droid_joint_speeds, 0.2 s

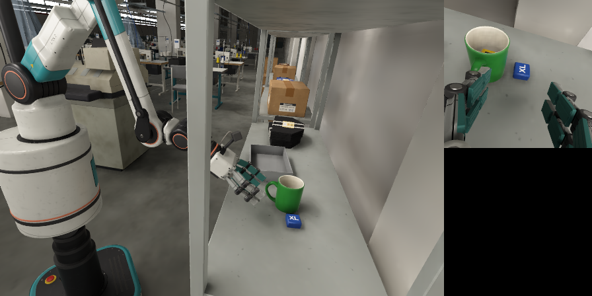R joints 51 49 161 13 35 164, 525 -558 104, 61 -55 -56, -67 -75 0, 80. Torso joints 178. Camera 121 -980 491, 50 76 -42, 85 -53 4

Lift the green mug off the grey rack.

[-0.22, -0.05, -0.01, -0.01, -0.12, 0.04, 0.08, 0.000]
